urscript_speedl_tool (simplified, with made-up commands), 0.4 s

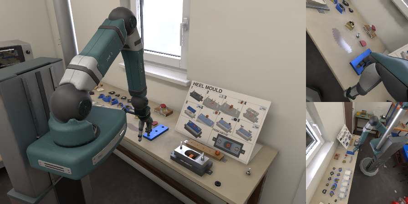R -54 644 945, -12 97 -22, 46 25 85, 51, tips 15 0 124, 16 89 126, 6 44 74. Base. Camera 682, -1 43 90, 100 2 0

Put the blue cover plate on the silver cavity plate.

speedl(in_tool([-0.017, 0.053, -0.068, -0.01, 0.01, 0.02]), a=5)
rq_move(115)
set_thumb([0.000, 0.000, 0.000])
set_index([-0.002, 0.009, -0.001])
set_middle([0.000, 0.000, 0.000])
set_base([0.000, 0.000, 0.000])
